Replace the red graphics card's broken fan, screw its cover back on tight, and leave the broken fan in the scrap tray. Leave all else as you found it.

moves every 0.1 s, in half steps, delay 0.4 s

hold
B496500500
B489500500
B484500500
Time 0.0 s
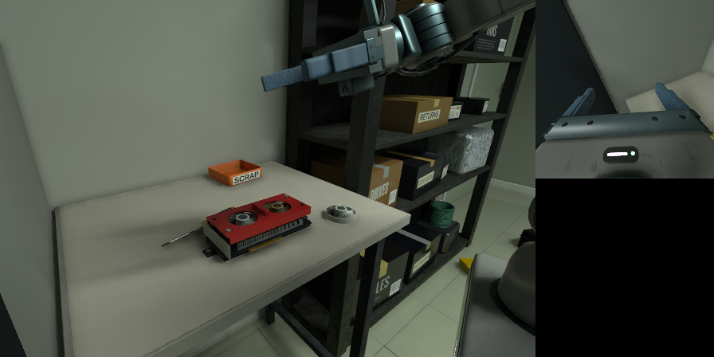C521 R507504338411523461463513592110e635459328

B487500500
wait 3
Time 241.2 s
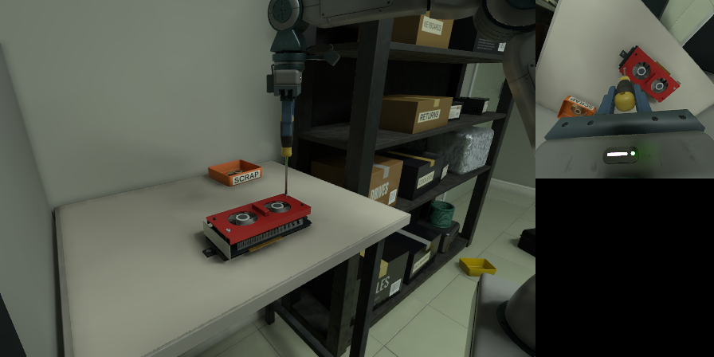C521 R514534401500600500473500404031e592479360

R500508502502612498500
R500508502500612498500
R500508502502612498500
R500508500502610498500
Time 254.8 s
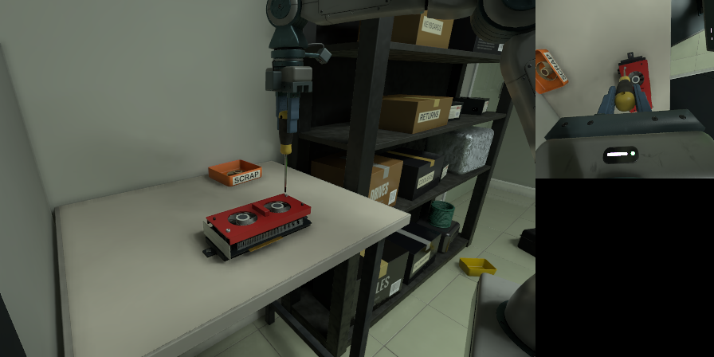C521 R514532402500600500557500418031e591479361

R500498500498388502500
R500498500498388502500
R500498500500386500500
R502498500498392500500
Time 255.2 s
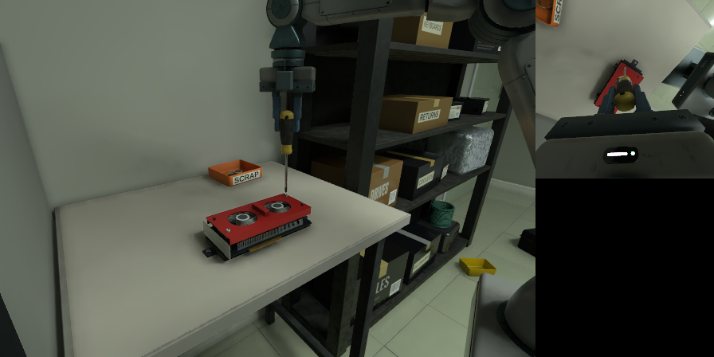C521 R514532402500600500599500485031e592479363

R502498500498418500500
R500500500498448502500
R500500500500462502500
R500500500500466500500e510510529
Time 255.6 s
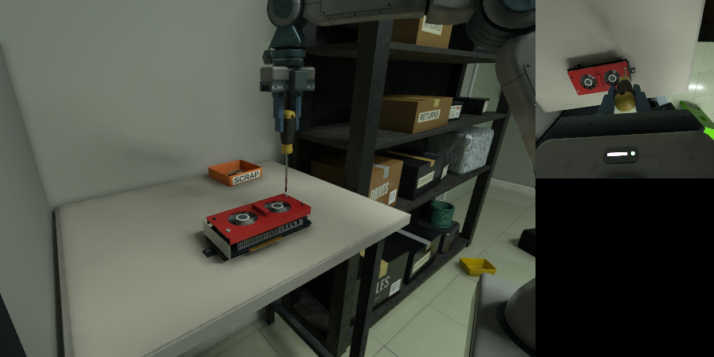C521 R514532402500600500579500561031e594480366

R500498500500474500500e513516543
R501498504500486500500
R500496500500496500500
R499498496
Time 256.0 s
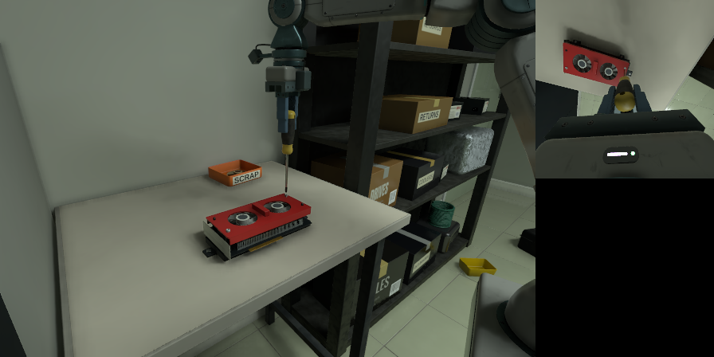C521 R514532402500600500552500585031e595480368

hold
hold
R500502500
R500506500
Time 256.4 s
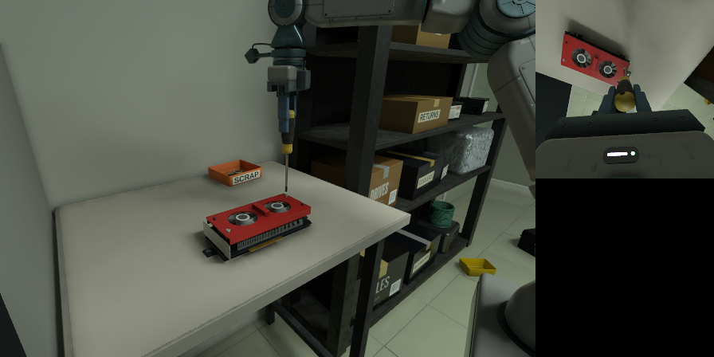C521 R514532402500600500541500591031e597483374

R500512500
R502514500500502500500
R502510500500514500500
R500504500500532500500
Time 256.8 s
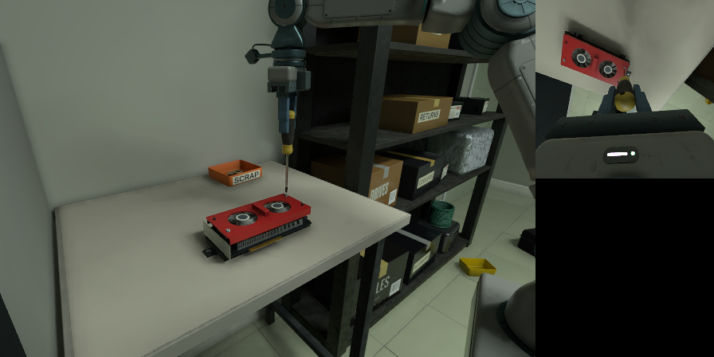C521 R514533402500600500541500591031e597482373

R500504500500554498500
R500504500500570498500
R500504500502588498500
R500504500502602498500
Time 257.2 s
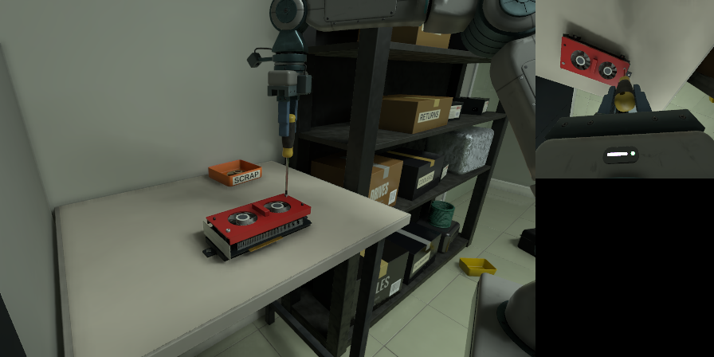C521 R514534402499600500547500588031e597482373

R500504500500610498500
R500504500500612500500
R500504500502612498500
R498504498502612498500
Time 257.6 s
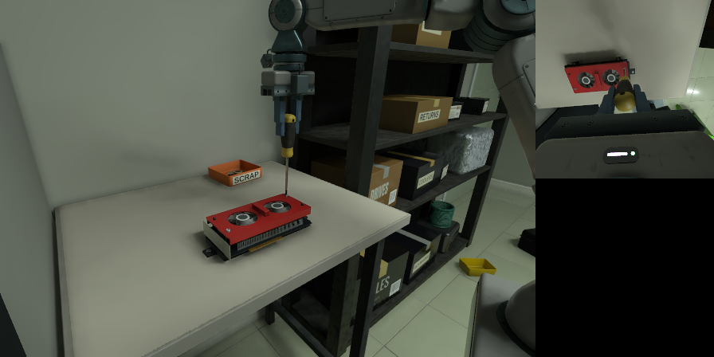C521 R514534402500600500586500551031e596481370

R498504500500612498500
R500504500500612500500
R500504500502610500500
R500504500502610500500
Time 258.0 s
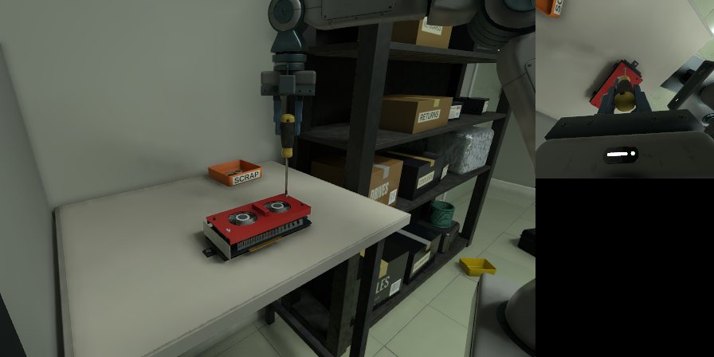C521 R514534402500600500597500474031e594480366

R498506500502612498500
R498506500502612500500e495500493
R498506500502612500500
R500506502502612500500
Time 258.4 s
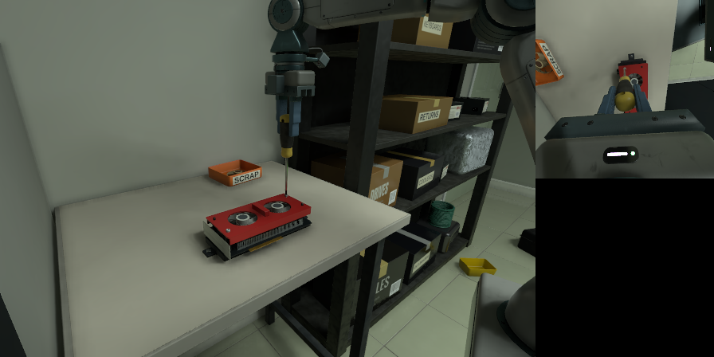C521 R514534401500600500550500413031e593479363

R498506502502612500500
R498506500502610500500
R500506502502610500500
R500506502502612500500
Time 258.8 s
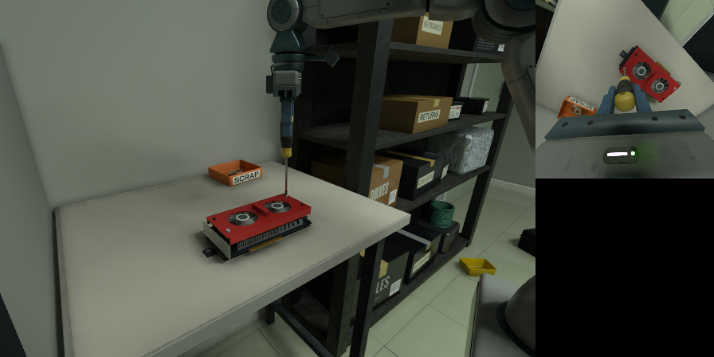C521 R514534401500600500473500404031e592479361

R500506502502612500500
R498506500502612498500
R498506500502612498500
R500506502502612498500
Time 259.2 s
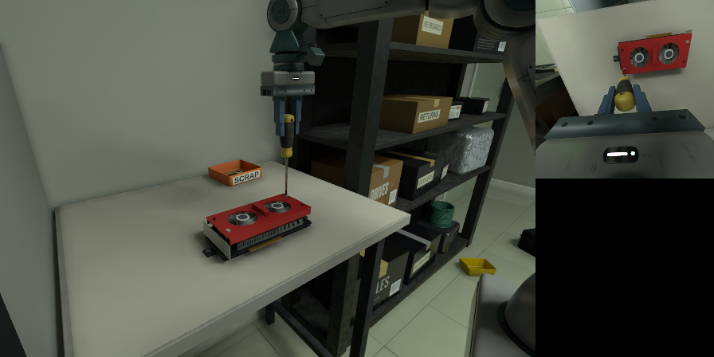C521 R514534401500600500413500452031e590479358

R500506502502610500500
R500504502502610498500
R500504500502612498500
R500504500502612498500
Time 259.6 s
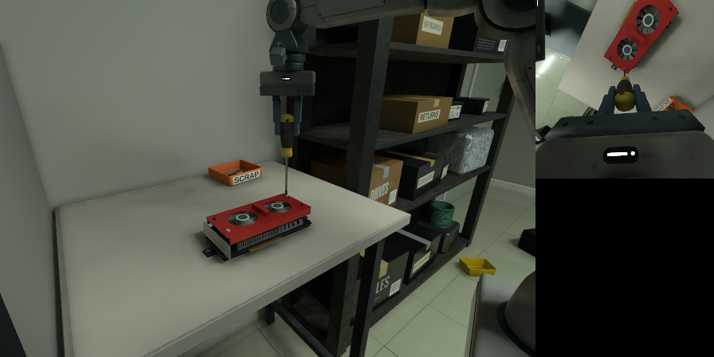C521 R514534401500600500404500529031e588479356

R502504500502612498500
R500504500502608498500
R500504500502598498500
R500504500502584498500e498498498
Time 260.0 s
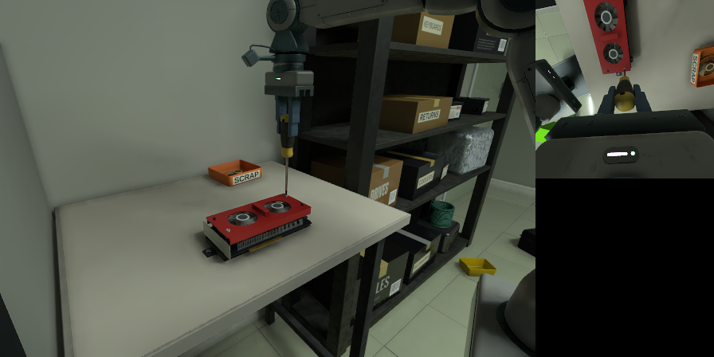C521 R514534402500600500453500588031e587479354

R500506500500564498500
R500506502500546500500e486502486
R498504500500526500500
hold
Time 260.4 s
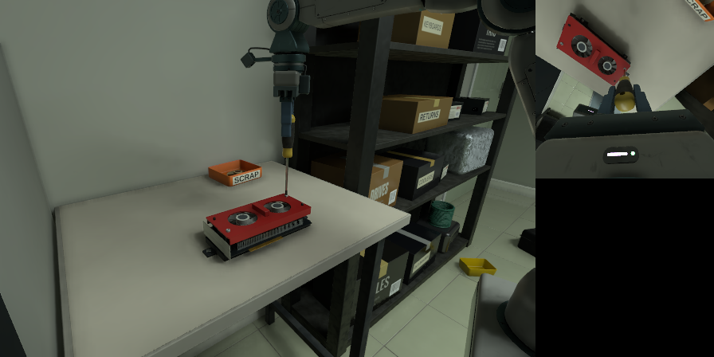C521 R514534402500600500517500599031e586479351

hold
hold
R500496500500498500500
R500490500500494500500
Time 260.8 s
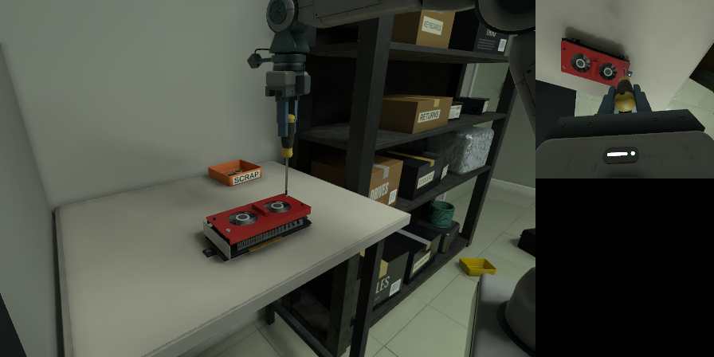C521 R514534402500600500550500587031e584479350

R502486500500482500500
R502488498500468500500
R500494498500448502500
R500498500498430502500
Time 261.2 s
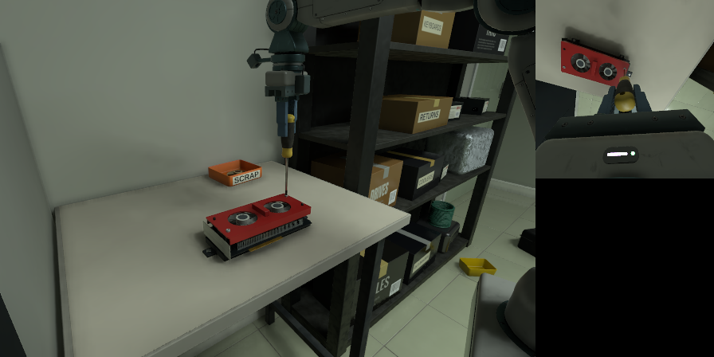C521 R514534402500600500550500587031e584479350

R502498502498410500500
R500500502498396500500
R500500500500390502500
R500498500498390502500
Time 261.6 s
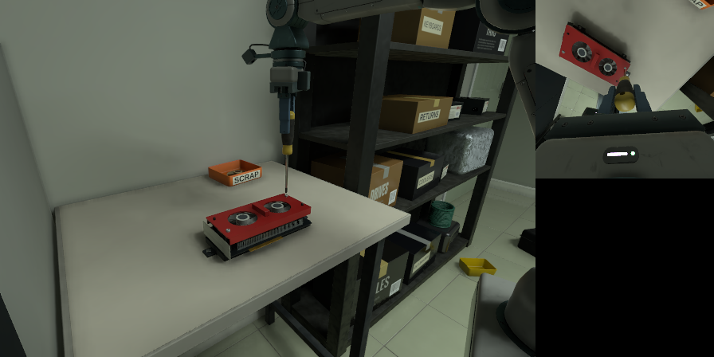C521 R514532401500600500522500597031e585479350

R500498498498388500500
R500500500498388500500
R500500500498388502500
R502498500498388502500
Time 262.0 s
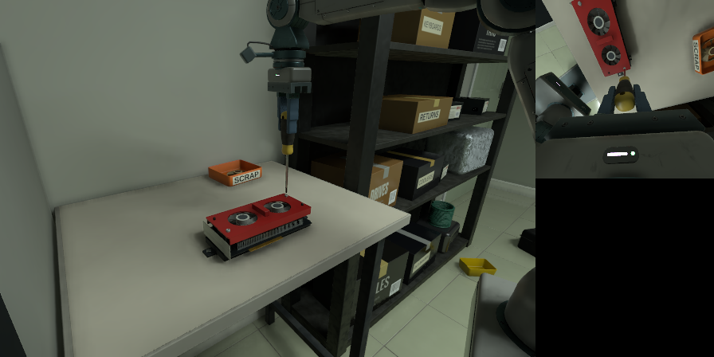C521 R514532402500600500451500587031e586478352

R500498500500388500500
R500498500500388500500
R500498500498388500500
R500500500498388500500
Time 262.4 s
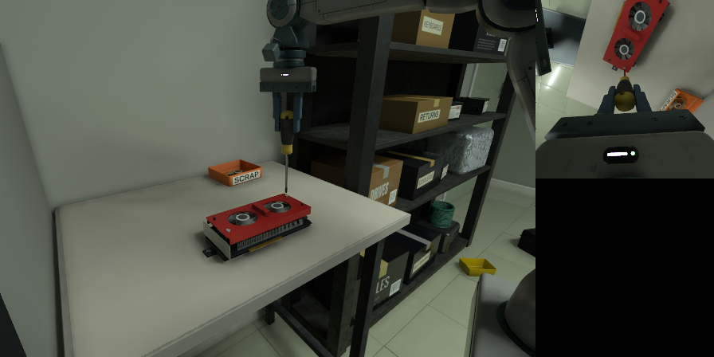C521 R514532401500600500406500534031e587478354

R500500500498388502500
R500498500498388502500
R502498500498388502500
R500498500500386500500
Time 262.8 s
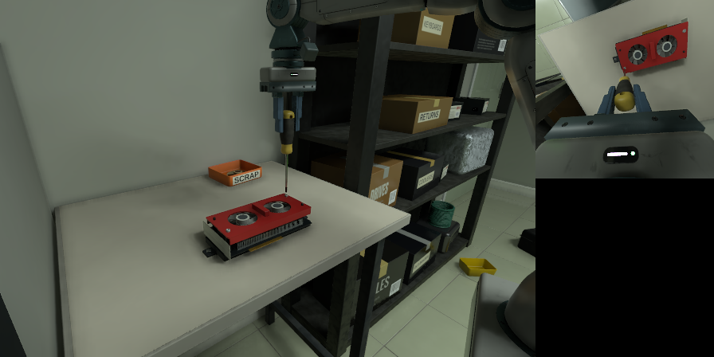C521 R514532401500600500415500447031e589478356

R500498500500386500500
R500498500498388500500
R502500500498388502500
R500500500498388502500
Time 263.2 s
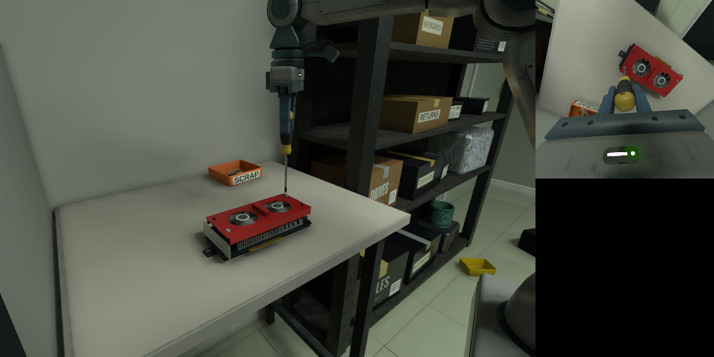C521 R514533401500600500480500402031e590479358

R500498500500388502500
R500498500500388500500
R502498498498388500500
R500500500498388500500
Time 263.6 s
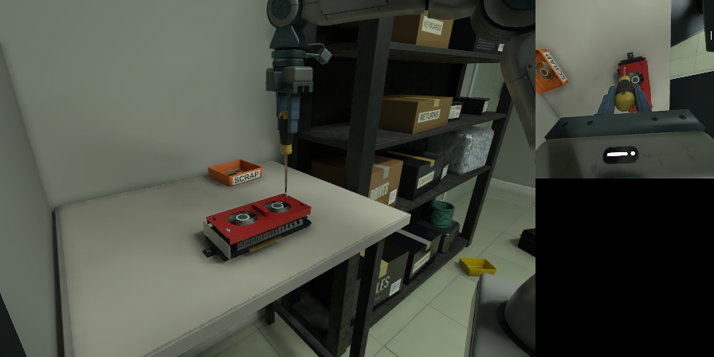C521 R514533402500600500558500418031e591479361

R500500500498388502500
R500498500498388502500
R502498500498388502500
R500498500498392500500
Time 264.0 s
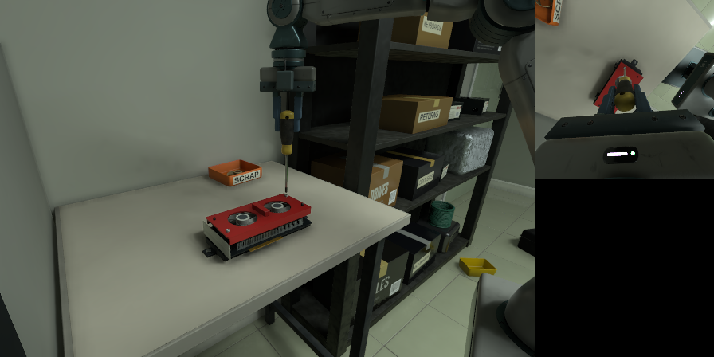C521 R514532401500600500599500485031e593479363

R500498500500418500500
R500498500500448502500
R500498500500462502500
R500500500500464500500e510510529
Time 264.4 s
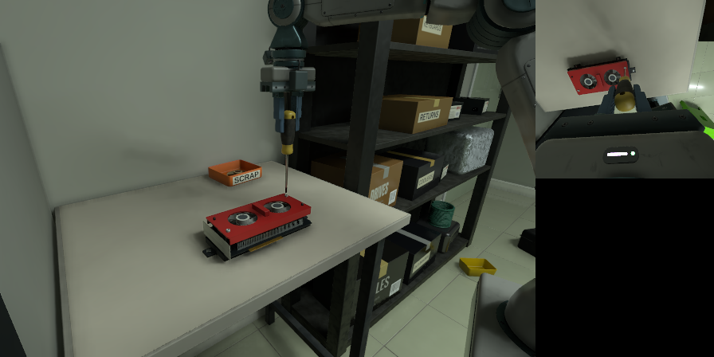C521 R514532401500600500579500561031e594480366

R500500500500474500500e513516543
R502498502498488500500
hold
hold
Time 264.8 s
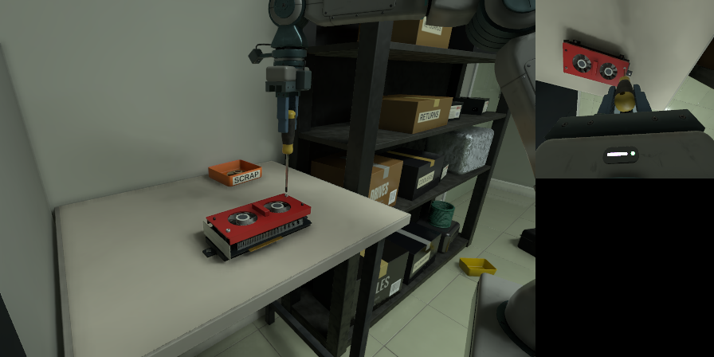C521 R514532401500600500549500587031e595480368

hold
R500502502
R498506502
R498512502
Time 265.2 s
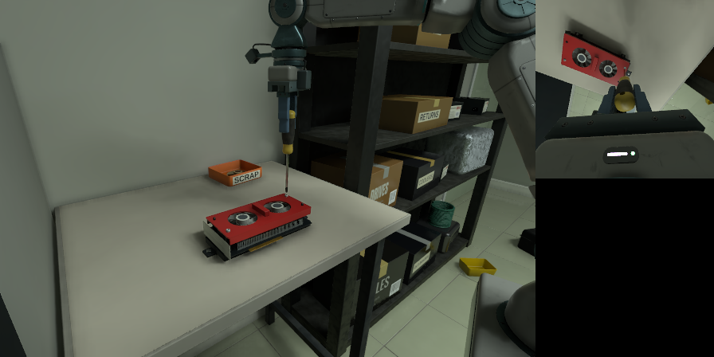C521 R514532401500600500541500591031e597483374

R500514500500502500500
R502510500502514500500
R502504500502532500500
R500504500500554500500
R500504500500570498500
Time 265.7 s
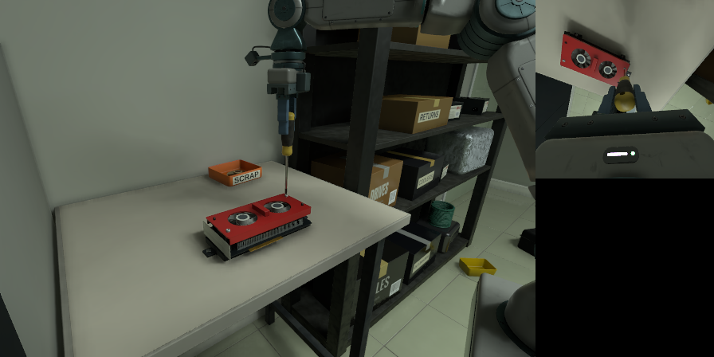C521 R514534402500600500541500591031e597483374

R500504500502588498500
R500504500502602498500
R500504500502610500500
R500504500500612500500
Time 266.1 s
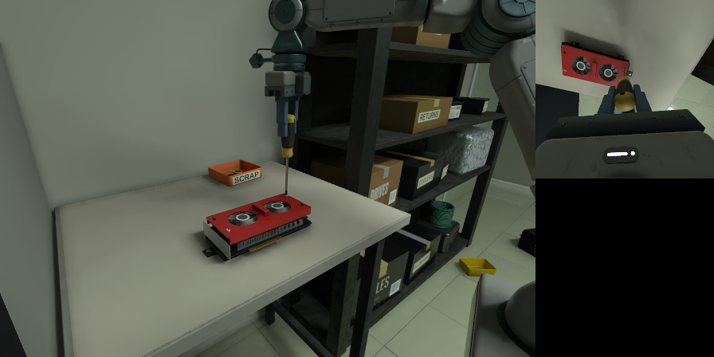C521 R514535402500600500560500580031e597482372

R500506500500612500500
R500506500502612498500
R498506500502612498500
R498506500500612498500
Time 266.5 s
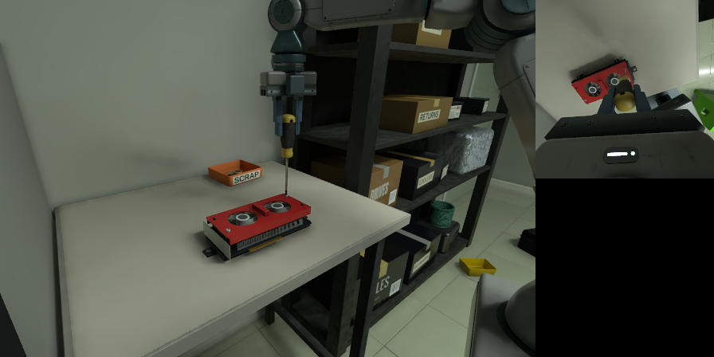C521 R514535402500600500594500533031e595481368

R500506500500610500500
R500506500502610500500
R498506500502612500500
R498506502502612500500
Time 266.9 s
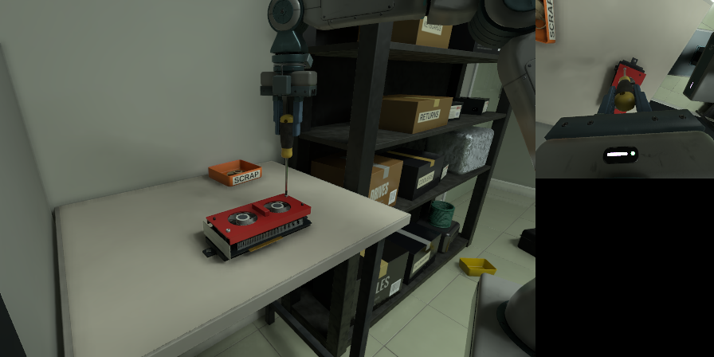C521 R514534402500600500585500447031e593480365

R498506502502612500500
R498506500502612500500
R498506502502612500500e497498494
R498506502502610500500
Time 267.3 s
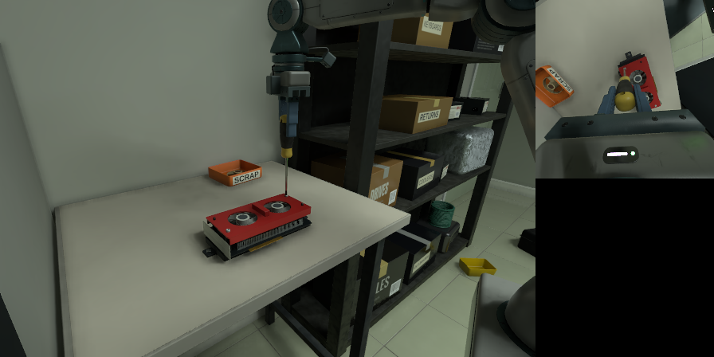C521 R514534401500600500522500403031e592479362

R500506502502610500500
R500506502502612500500
R500506500504612499500
R498506502502612498500
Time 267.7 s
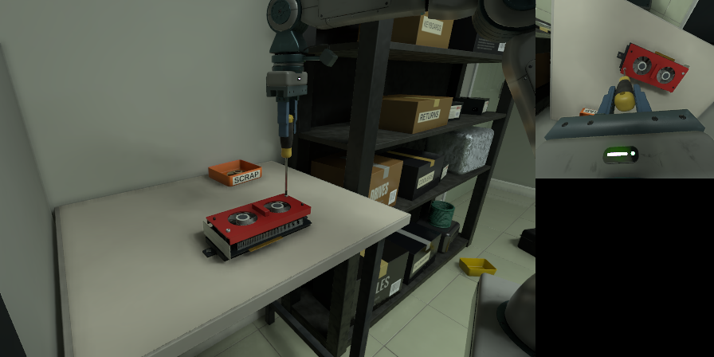C521 R514534401500600500446500416031e591479360

R498506502502612498500
R500506502502612498500
R500506500504612499500
R500506502504612498500
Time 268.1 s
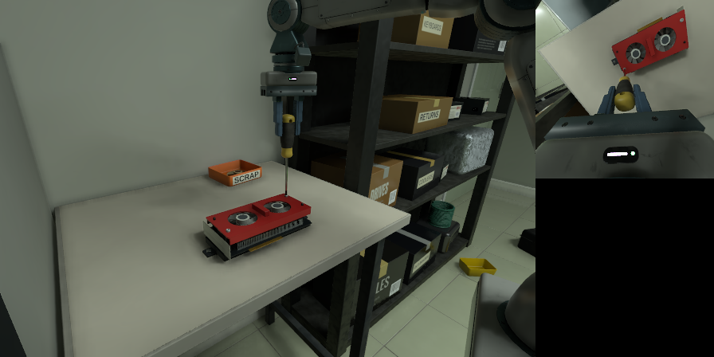C521 R514534401500600499402500479031e590478357

R500506502502610498500
R500506502502610498500
R502506500502612498500
R500506500502610498500
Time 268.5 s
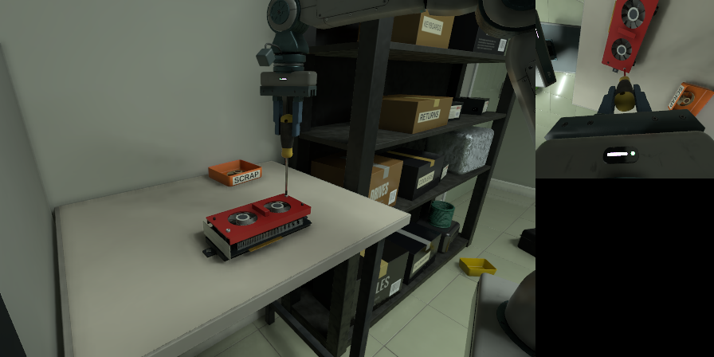C521 R514534401500600500417500555031e588478355

R500506502502598498500
R500504500502584498500
R500506500502564498500
R500506500500546500500e490502487
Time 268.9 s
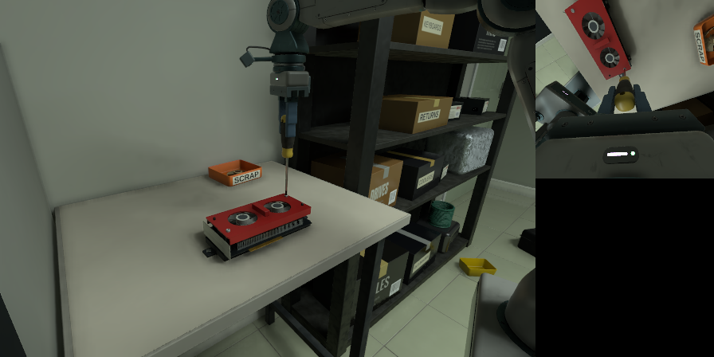C521 R514534402500600500481500598031e586478353

R500504500500526500500
hold
hold
hold
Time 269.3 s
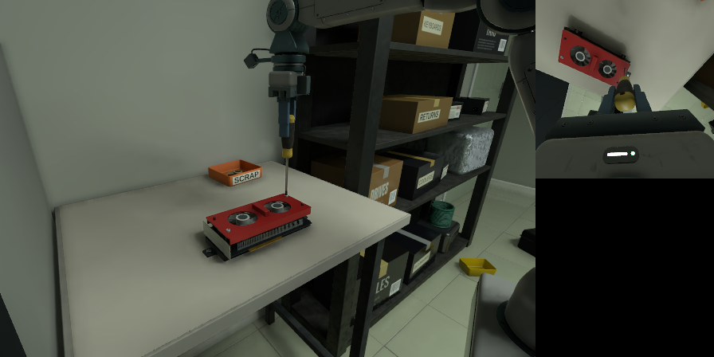C521 R514534402500600500540500592031e585478351

R500496500500498500500
R500490500500494500500
R500488500500484500500
R500490500500468500500
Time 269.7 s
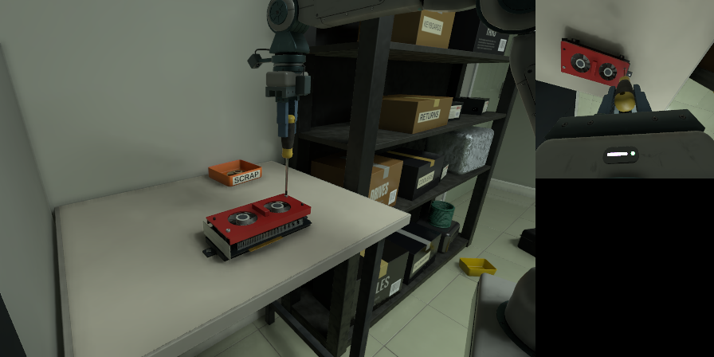C521 R514535402500600500550500587031e584479349

R498494502498448500500
R500498502498430500500
R500500502498410500500
R502498498500396502500
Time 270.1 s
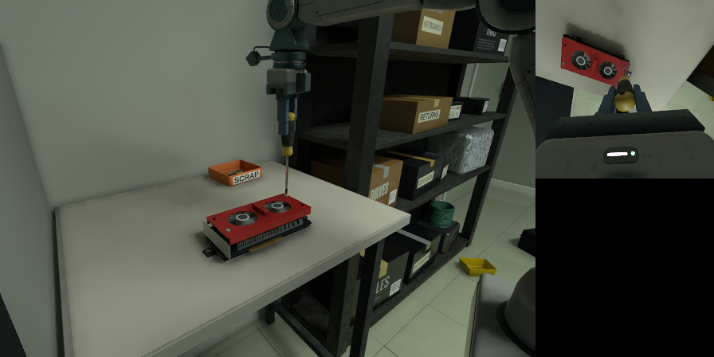C521 R514533402500600500542500591031e584479350

R500498500498390502500
R500498500498388502500
R500500500498388500500
R502498500500388500500
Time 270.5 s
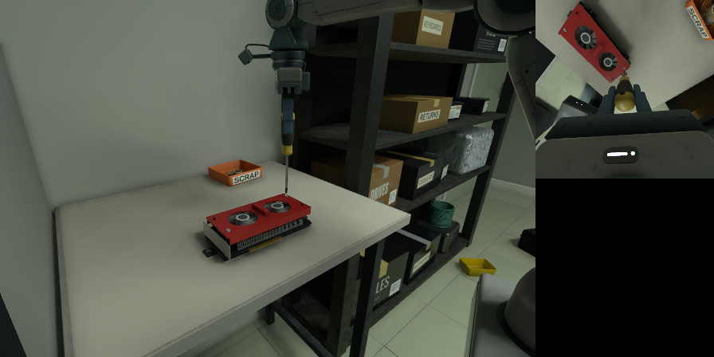C521 R514533402500600500488500599031e585479351

R500498500498388500500
R500500500498388502500
R500500500498388502500
R502498500498388500500
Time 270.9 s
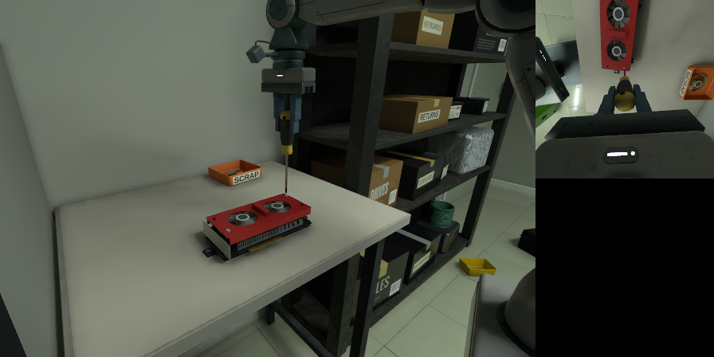C521 R514533402500600500420500560031e586479353

R500498500498388500500
R500500500498388500500
R500498500500388502500
R500498500500388502500
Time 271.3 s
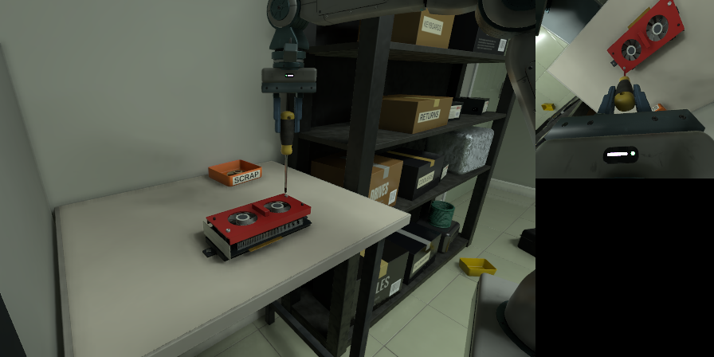C521 R514533402500600500401500484031e588478355

R500498500498388502500
R500498500498388500500
R500500500500388500500
R500500500500388500500
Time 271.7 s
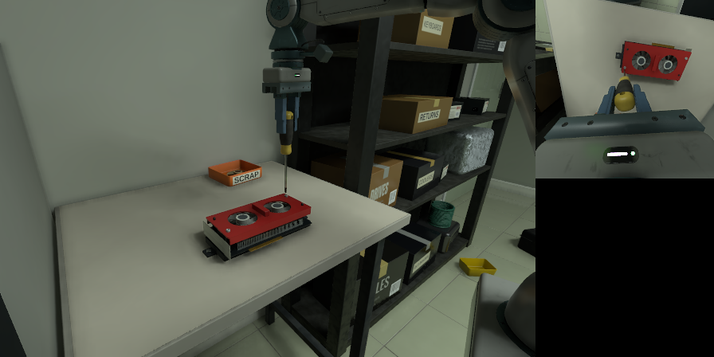C521 R514533402500600500443500418031e589479357

R502498500498388502500
R500498500498388502500
R500498500498388500500
R500498500500386500500
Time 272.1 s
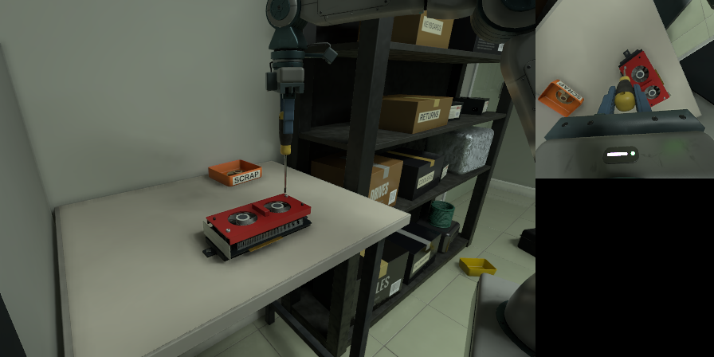C521 R514533402500600500521500402031e590479360

R500500500498386502500
R502500500498388502500
R500498500498388500500
R500498500500388500500
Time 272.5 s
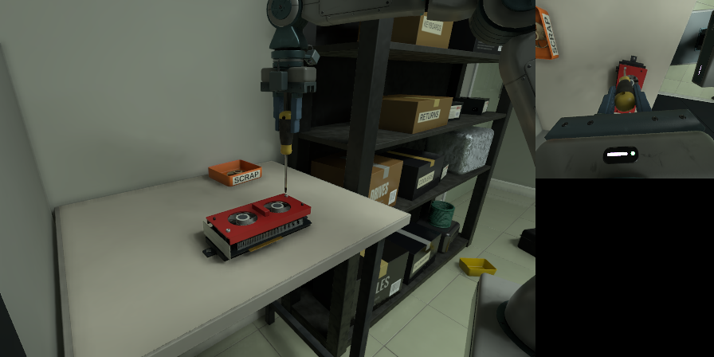C521 R514533402500600500585500447031e592479362

R500498500500388502500
R502500500498394502500
R500500500498420500500
R500498500498446500500
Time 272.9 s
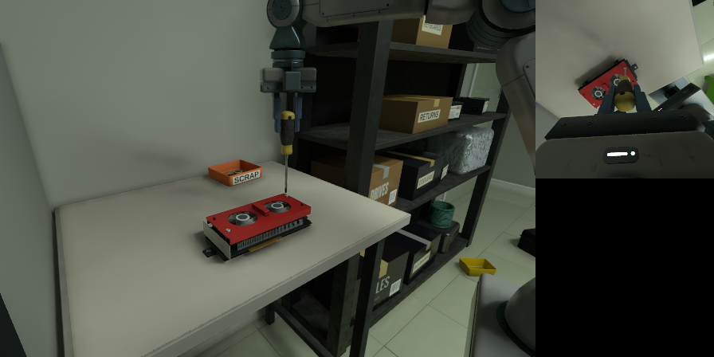C521 R514533402500600500597500526031e593480365

R500498498500462500500
R500500498500466500500e511508527
R500498500500472500500e515514540
hold
